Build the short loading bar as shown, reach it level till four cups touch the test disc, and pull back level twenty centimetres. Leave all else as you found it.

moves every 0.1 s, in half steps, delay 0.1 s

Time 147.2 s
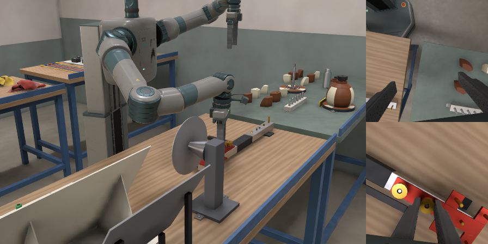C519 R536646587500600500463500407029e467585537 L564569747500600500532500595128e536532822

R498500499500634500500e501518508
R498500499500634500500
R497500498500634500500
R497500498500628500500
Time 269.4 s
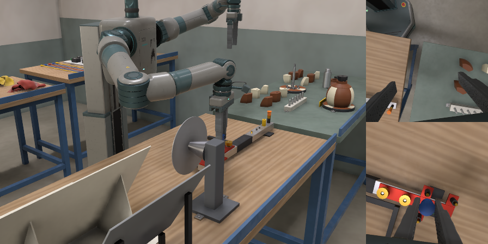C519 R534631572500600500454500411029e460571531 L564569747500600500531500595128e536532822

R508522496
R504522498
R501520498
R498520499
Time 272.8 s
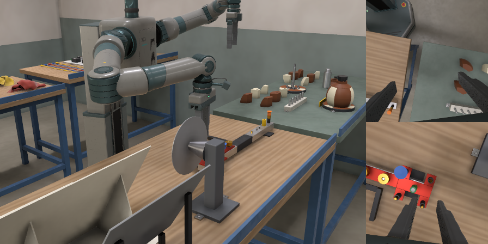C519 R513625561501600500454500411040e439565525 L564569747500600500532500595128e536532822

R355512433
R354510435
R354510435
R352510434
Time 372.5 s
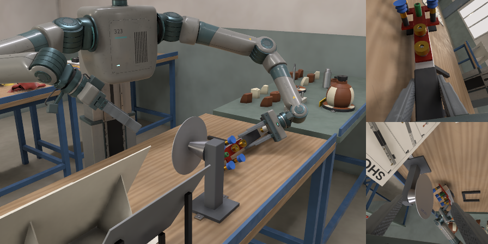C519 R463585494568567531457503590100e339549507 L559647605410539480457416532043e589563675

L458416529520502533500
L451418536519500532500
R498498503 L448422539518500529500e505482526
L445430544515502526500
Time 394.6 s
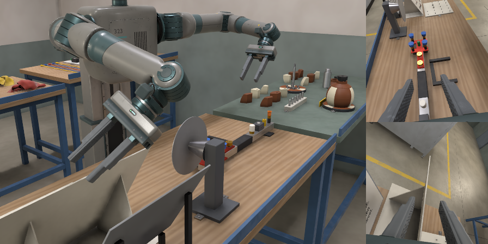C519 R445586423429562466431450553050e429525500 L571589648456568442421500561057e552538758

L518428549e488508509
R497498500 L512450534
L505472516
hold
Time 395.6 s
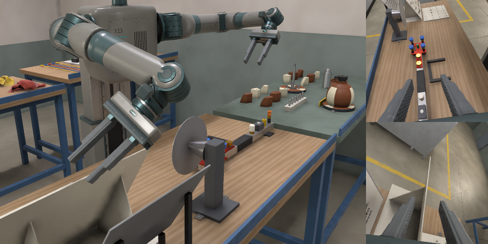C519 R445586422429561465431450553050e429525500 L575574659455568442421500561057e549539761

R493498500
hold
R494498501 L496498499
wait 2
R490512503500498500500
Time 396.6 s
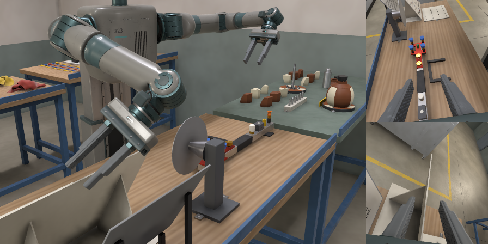C519 R443590423429561465431450552050e426526499 L575574658455568442421500561057e549539761

R479538512
R480534513
R483528512
R488518509
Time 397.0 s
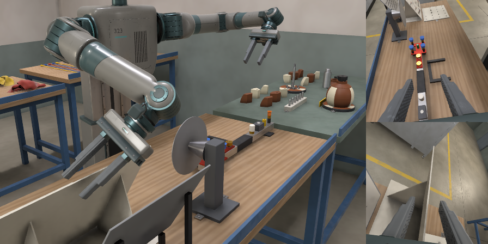C519 R440597425429561465431450552050e423528497 L575574658455568442421500561057e549539761

hold
hold
hold
R497498500500500500460
R497498500500500500460
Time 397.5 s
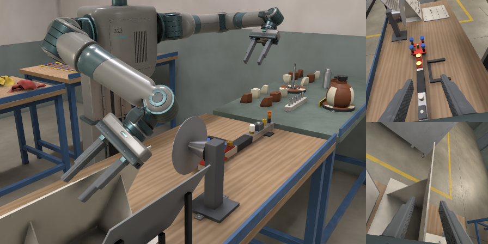C519 R439599425429561465431450552050e421529497 L575574658455568442421500561057e549539761

R497498500500500500460
hold
hold
hold
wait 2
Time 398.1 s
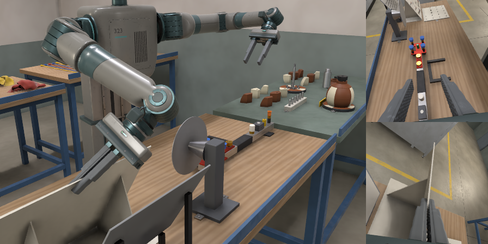C519 R439599425429561465431450552003e422529497 L575574658455568442421500561057e549539761

R494484501
R494468501
R495448504
R499440514
R503446540
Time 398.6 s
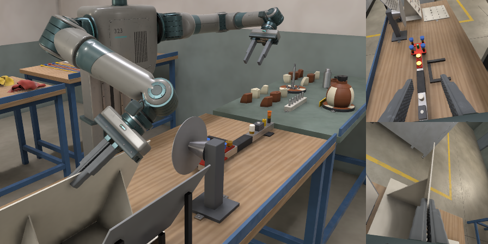C519 R439594425429561464431450552003e420527497 L575574658455568442421500561057e549539761

R508462569
R509480597
R512490614
R513494622
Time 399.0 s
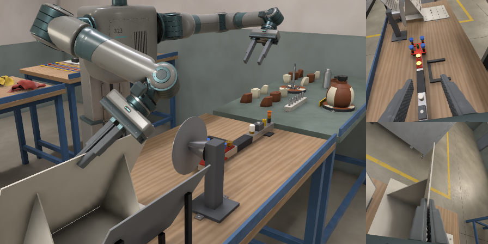C519 R441588437430561464430451552003e416519496 L575574658455568442421500561057e549539761

R512498624e495470506
R513498625e508470509
R513498625e524458515
R513498625e528462516
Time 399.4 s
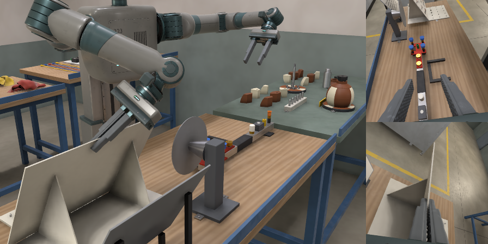C519 R444588458430561464430451552003e413514497 L575574658455568442421500561057e549539761

R513498625e537456520
R513498625e545458524
R515498624e548466523
R513500625e546474522
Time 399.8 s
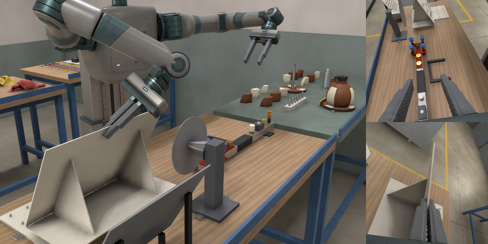C519 R447587479430561464430451552003e418507500 L575574658455568442421500561057e549539761

R513498625e557466530
R513498625e564466535
R513498625
R513498625e566484535
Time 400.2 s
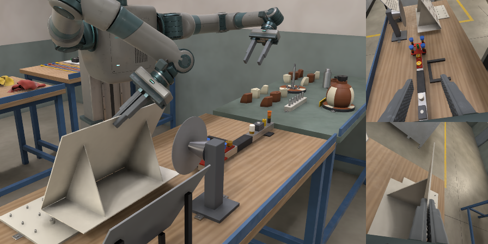C519 R449587500430561464430451552003e426501505 L575574658455568442421500561057e549539761

R513498625e577470548
R513498625e579468555
R513498625e579478555
R515500626e577492550
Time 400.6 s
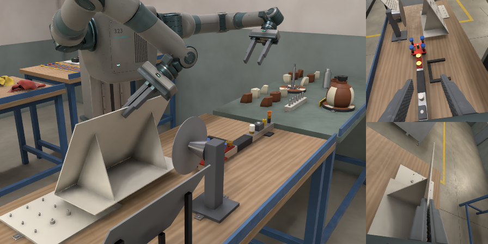C519 R452587522430561464431451552003e438496512 L575574658455568442421500561057e549539761

R515500626e582482564
R513500625e587476578
R513500625e584478581
R514502621
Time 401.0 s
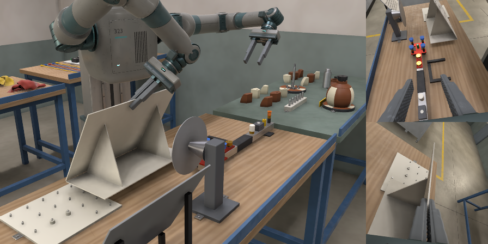C519 R455587543429561464431450552003e452492522 L575574658455568442421500561057e549539761

R513508610
R508526579
R504542548
R499548522
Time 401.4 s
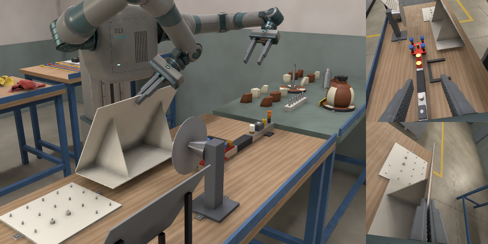C519 R458590560429561464431450552003e464492534 L575574659455568442421500561057e549539761

R498544509
R496534505
R498524503501500498500
R498514503
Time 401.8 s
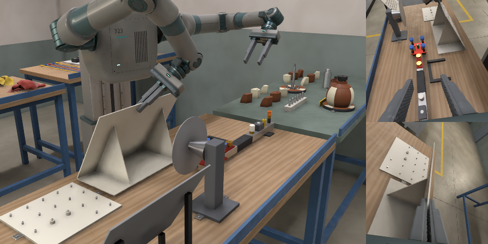C519 R458597561429561465431450552003e468498535 L575574658455568442421500561057e549539761

hold
hold
hold
hold
hold
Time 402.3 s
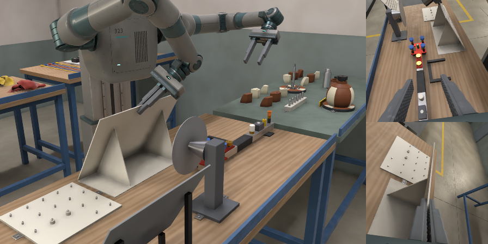C519 R458599561429561465431450552003e469500535 L575574658455568442421500561057e549539761

hold
R498500499
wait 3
R496500499500500500540
R496500499500500500540
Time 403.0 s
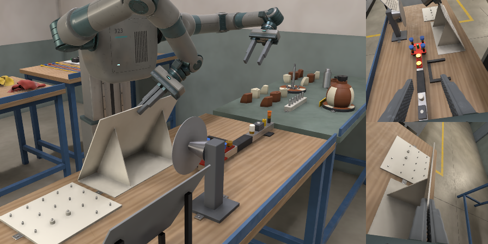C519 R458599561429561465431450552003e469500535 L575574659455568442421500561057e549539761

R496500499501500498540
R497500500501500498515
hold
hold
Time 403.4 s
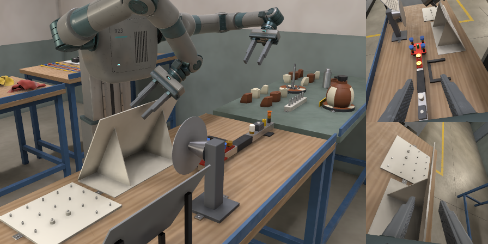C519 R458599561429561465431450552050e469500535 L575574658455568442421500561057e549539761

R497496500
R502486497
R509474492
R516456485
R522444481
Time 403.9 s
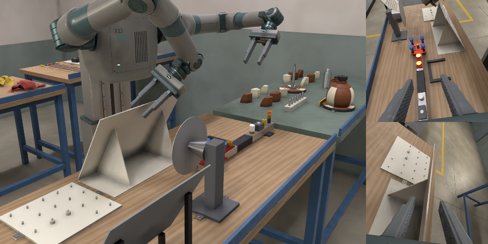C519 R459597561429561465431450552050e468498535 L575574658455568442421500561057e549539761

R524434478
R522432477e479446514
R516426469e475432524
R509422462e467430518
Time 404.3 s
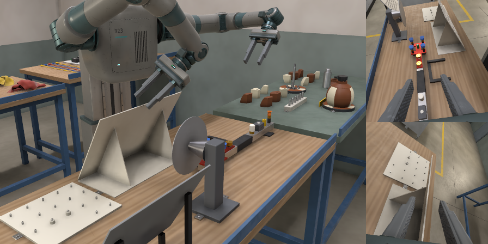C519 R463587557429562465431450552050e464491535 L575574658455568442421500561057e549539761

R500420457e458440503
R495426456e456454492
R494442465
R495460476
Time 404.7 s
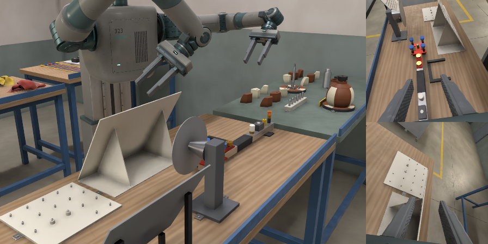C519 R465574550429562465431450552050e457480536 L575574659455568442421500561057e549539761

R497478488
hold
hold
hold
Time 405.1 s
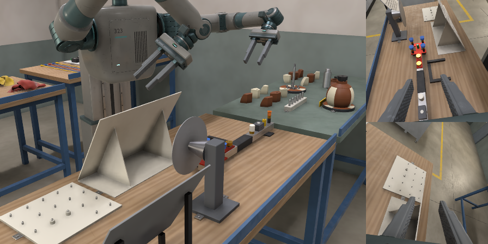C519 R465569547429562465431450552050e453477535 L575574658455568442421500561057e549539761

hold
L503494510502500497540
L515492524505500496540
L532488544510500493540
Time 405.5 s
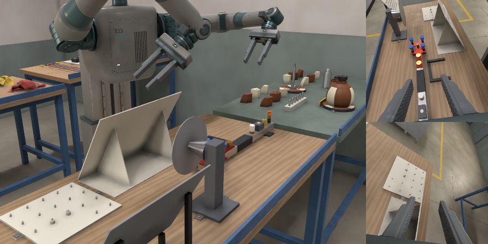C519 R465569547429562465431450552050e453477535 L576574659456569442421500561074e549539761

L544484561514500488511
L548482569515500486500
L545482566517500488500
L533486552514500491500
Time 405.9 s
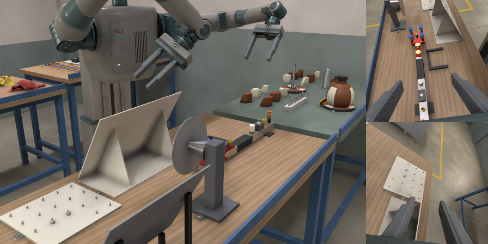C519 R465569547429561465431450552050e453477535 L584572669460575448421501561100e549538761

R496498499 L522490534510500493500
L511494518
hold
hold
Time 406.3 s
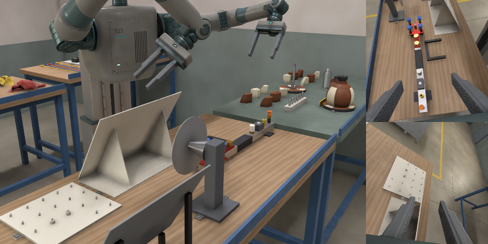C519 R465569547429562465431450552050e453477535 L588570675463579452421500561100e549537761

hold
hold
hold
hold
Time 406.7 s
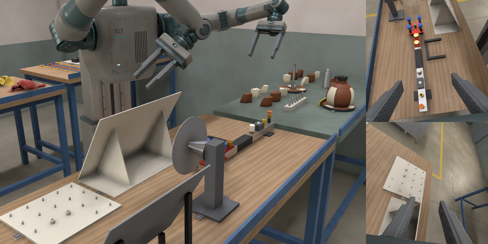C519 R465569547429562465431450552050e453477535 L588570675463580452421500561100e549537761

hold
hold
hold
hold
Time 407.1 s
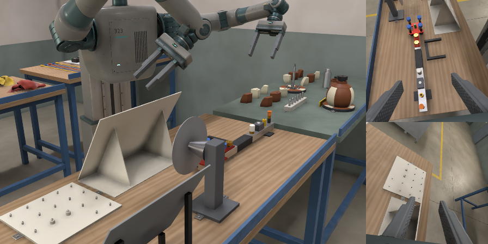C519 R465569547429562465431450552050e453477535 L588570675463580452421500561100e549537761

done
